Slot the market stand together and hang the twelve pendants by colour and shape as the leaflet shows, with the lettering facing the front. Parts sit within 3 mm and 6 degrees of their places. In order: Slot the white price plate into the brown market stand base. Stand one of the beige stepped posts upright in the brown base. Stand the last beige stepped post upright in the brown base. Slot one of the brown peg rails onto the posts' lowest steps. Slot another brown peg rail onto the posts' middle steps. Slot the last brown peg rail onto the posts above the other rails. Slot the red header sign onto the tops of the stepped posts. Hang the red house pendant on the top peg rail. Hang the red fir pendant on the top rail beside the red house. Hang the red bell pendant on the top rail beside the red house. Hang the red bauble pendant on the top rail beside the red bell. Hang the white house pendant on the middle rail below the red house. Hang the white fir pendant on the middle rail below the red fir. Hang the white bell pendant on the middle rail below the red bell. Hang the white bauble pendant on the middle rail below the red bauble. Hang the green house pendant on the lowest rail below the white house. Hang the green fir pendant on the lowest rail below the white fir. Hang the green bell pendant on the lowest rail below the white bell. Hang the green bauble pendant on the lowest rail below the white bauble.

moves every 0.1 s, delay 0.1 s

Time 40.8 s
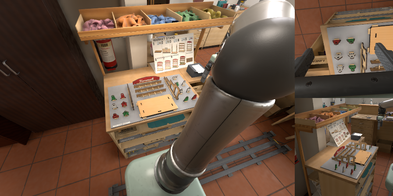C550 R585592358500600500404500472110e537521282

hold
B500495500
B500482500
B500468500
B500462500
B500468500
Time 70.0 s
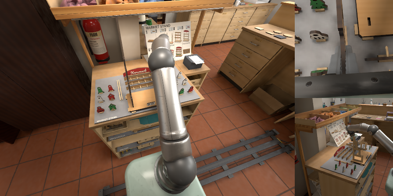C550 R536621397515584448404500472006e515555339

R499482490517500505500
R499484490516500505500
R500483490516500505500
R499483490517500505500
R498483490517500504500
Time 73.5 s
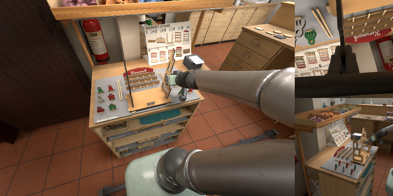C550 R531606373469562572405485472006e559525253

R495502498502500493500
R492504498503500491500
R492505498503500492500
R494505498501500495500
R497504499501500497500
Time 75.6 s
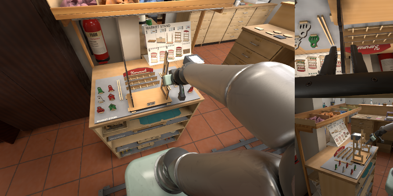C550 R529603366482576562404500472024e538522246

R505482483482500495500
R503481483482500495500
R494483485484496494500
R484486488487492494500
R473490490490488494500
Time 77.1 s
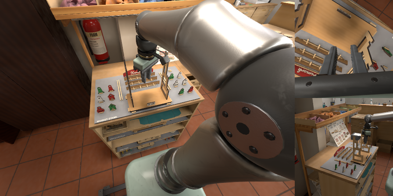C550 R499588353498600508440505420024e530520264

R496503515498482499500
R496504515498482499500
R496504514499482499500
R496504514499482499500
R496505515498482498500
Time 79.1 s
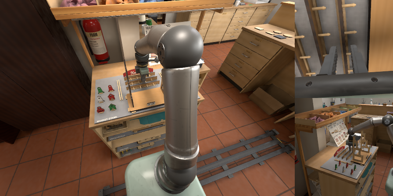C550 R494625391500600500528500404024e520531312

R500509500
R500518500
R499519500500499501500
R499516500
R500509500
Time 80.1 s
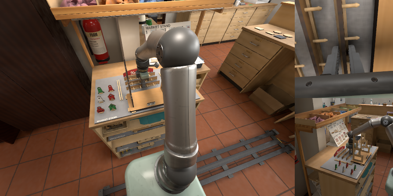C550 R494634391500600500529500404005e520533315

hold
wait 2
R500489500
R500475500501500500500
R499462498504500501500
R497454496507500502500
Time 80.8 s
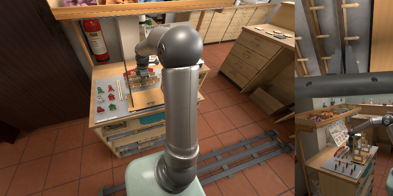C550 R494626391499600501529502404005e520532312

R496449495508500503500
R496448495508500503500
R497447495509500503500
R497447495509500503500
R498447495508500502500
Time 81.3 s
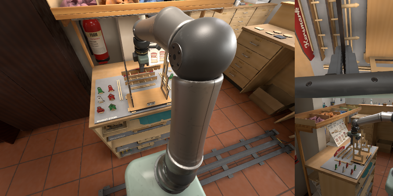C550 R492598388494598518528519406005e524524295

R499448495507500502500
R501447494506500502500
R503448494505500501500
R504448492504500501500
R506452487
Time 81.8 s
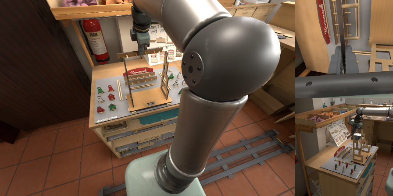C550 R493568384491595530527531409005e526521282

R511466473498500500500
R516482460494500498500
R518497452491500497500
R518511453489500497500
R514529464490500497500
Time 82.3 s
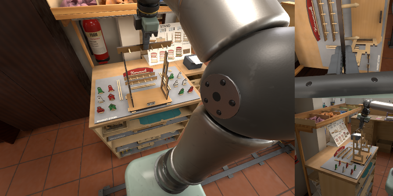C550 R500557365493597522528523407005e529520270

R509544476491500497500
R506551483492500498500
R506552485493500498500
R505552488494500498500
R503552492495500498500
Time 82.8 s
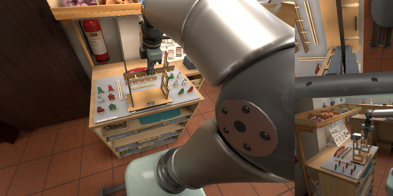C550 R505582353497600507528507404005e530520262

R502551497496500499500
R500547501497500499500
R499535502498500499500
R499522501499500500500
R500512501
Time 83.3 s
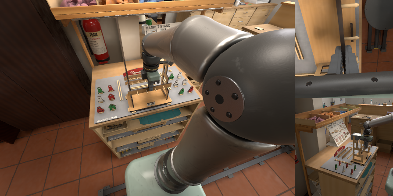C550 R505606353499600500529500404005e529520269

R500505500
R500501500
hold
hold
R501503500
R501506500
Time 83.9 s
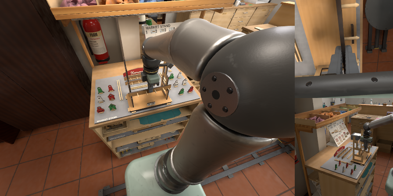C550 R505608353499600500528500404005e529520270

R500507500
R500506500
R500505500
R500504500
R500503500
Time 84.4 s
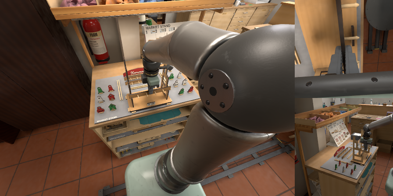C550 R505611353499600500528500404005e529520271

R500503500
hold
hold
hold
R500502500
R500504500
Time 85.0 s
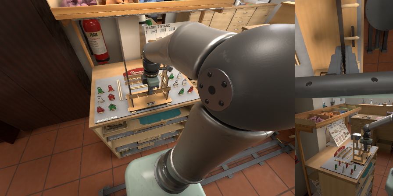C550 R505612353499600500528500404005e529520272

R500504500
R500504500
R500504500
R500503500
R500502500
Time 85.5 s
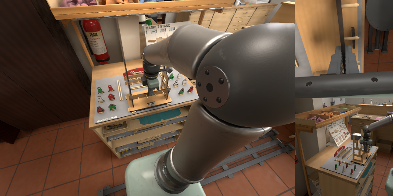C550 R505615353499600500528500404005e528520273

hold
hold
R500501500500500500519
R500500500
hold
hold
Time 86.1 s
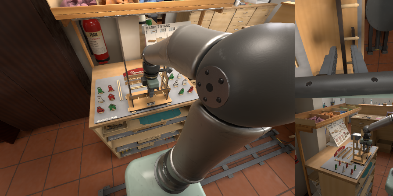C550 R505615353499600500528500404024e528520273

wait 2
R500489500
R498478502
R490476512
R482482525
R478496535499500499500
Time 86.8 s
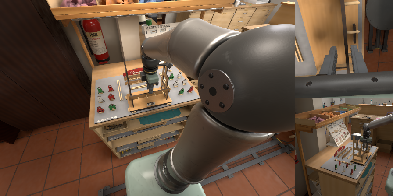C550 R503607355499600501528501404024e528520273

R477509541
R480520544
R486525544
R491526545
R493525546
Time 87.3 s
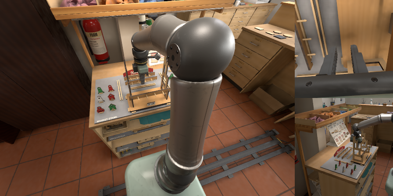C550 R493613377500600499528499404024e522525297

R497522546
R499520543
R500516534
R500510523
R501505512
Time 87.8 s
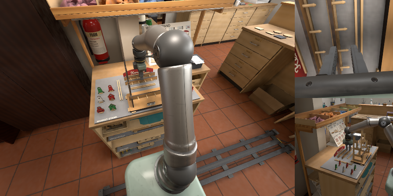C550 R490624400500600499528499404024e518536319

hold
hold
hold
R500509500
R499518500
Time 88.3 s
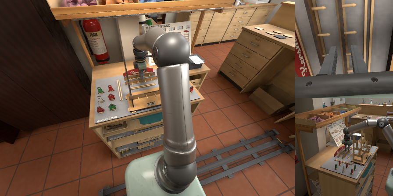C550 R491625403500600500528500404024e518538322

R499520500
R500516500
R500509500
hold
hold
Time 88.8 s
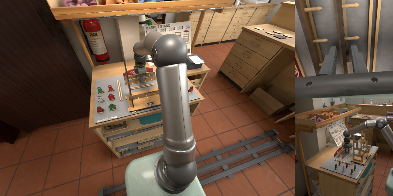C550 R491634403500600500528500404024e517540324

R500499500501501500476
hold
R500500500500500500500
hold
hold
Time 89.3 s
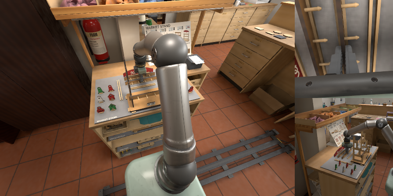C550 R490634403500600500528500404005e517540324

hold
R500489499
R500477498
R500465493503500501500
R501458487506500502500
R501453482508500502500
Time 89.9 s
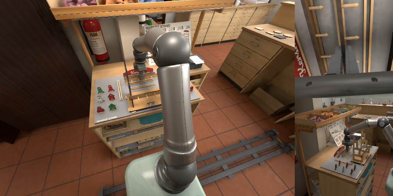C550 R490625402500600502528502404005e518536319

R501453482508500502500
R501453482508500502500
R501452482507500503500
R501452483507500502500
R502451485507500502500
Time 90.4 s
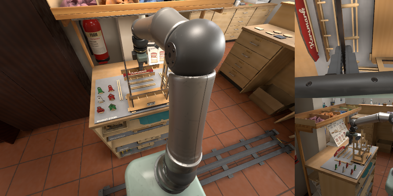C550 R491598392495598518527518406005e523525297

R502450487506500502500
R503450489505500502500
R503450491505500501500
R504450491504500501500
R507456484501500500500
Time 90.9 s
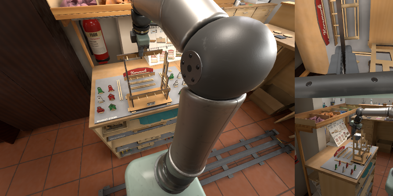C550 R492570385492595529527531409005e526521282

R512465474498500499500
R515480461494500498500
R517496454491500498500
R516515459488500497500
R514531468485500496500
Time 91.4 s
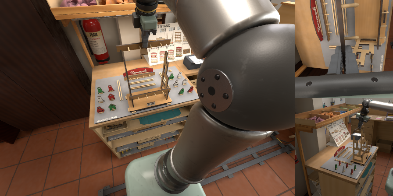C550 R499555368493597524527525407005e529520270

R509544482486500496500
R505550492489500497500
R501550500493500498500
R499546503496500498500
R499534502498500499500
